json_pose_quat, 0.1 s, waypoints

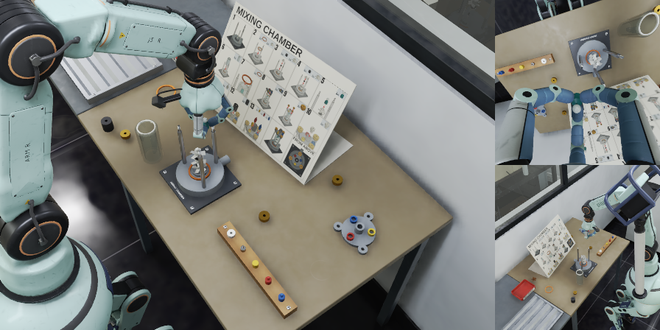R 373 42 273, 1 0 -100, 70 71 0, 11, tips 0 -14 132, 11 6 132, -12 7 132. Base. Camera -9 -684 1235, 33 49 -81, 82 -57 -1
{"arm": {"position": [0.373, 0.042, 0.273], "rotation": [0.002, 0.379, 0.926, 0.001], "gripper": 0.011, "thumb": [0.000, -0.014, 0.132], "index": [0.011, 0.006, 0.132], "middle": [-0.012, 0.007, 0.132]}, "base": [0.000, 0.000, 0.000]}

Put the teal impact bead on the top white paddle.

{"arm": {"position": [0.375, 0.098, 0.235], "rotation": [0.001, 0.477, 0.879, 0.000], "gripper": 0.000, "thumb": [0.000, -0.013, 0.130], "index": [0.007, 0.004, 0.130], "middle": [-0.009, 0.004, 0.129]}, "base": [0.000, 0.001, -0.001]}
